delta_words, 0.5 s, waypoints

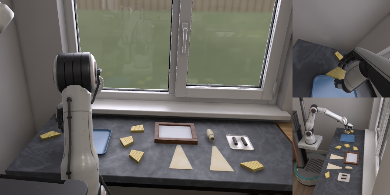R -355 616 1053, -3 100 1, -84 -3 54, 47, tips 21 31 176, 33 100 178, 9 100 178, -14 60 82, -31 59 74. Base. Camera 696, 0 39 92, 100 -1 0

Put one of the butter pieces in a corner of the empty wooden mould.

R right 115 away 60 tipaway 1 cw 36 close 15t501505500i500497500m500498499r500500500l500500500 B500500500
